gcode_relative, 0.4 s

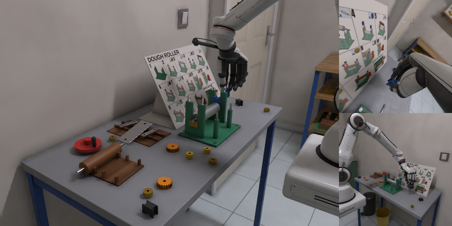R 561 -246 120, 0 -3 -100, 14 -99 3, 14, tips 21 48 176, 30 83 178, 6 84 178, -18 78 173, -39 81 155. Base. Camera 51 881 496, 54 -76 -38, -81 -58 1

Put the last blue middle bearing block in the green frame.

G91 G1 X-12.4 Y59.6 Z63.9 A-0.5 B1.0 C-3.9 S0.3
